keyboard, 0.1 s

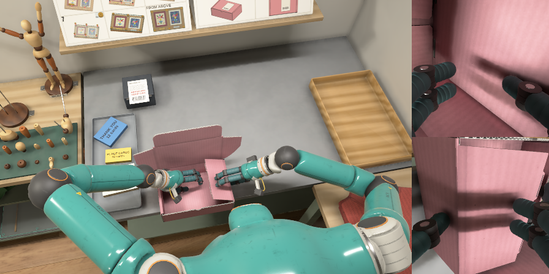R 74 1072 476, -73 69 -2, -66 -71 -25, 60, tips 0 -39 145, 12 39 147, -12 37 146. L -45 1129 490, 58 78 23, -72 62 -29, 44, tips 0 30 144, 12 -31 146, -12 -31 147. Base. Camera 1944, 0 85 52, 100 -1 0

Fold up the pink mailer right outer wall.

R> f2 i1 l3 L> z30
